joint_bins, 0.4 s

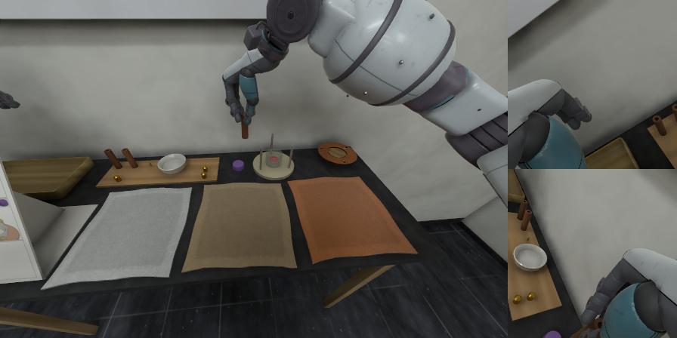R joints 122 39 -64 113 76 -82 31, 708 -16 207, 1 0 -100, 76 65 1, 9, tips 21 42 153, 30 69 154, 5 74 154. L joints 80 68 0 105 71 -102 15, 659 557 259, 0 0 -100, -100 0 0, 119, tips 21 13 152, 30 -130 154, 6 -130 154. Torso joints 276. Base. Head -5 42. Camera 262 -7 412, 74 -6 -67, -9 -100 0

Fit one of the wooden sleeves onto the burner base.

123 159 136 137 143 133 107 0 128 128 128 128 128 128 128 128 128 129 128 128 128 128 128 128 255 128 128 128 128 128 128 128 128 128 127 128 128 128 128 128
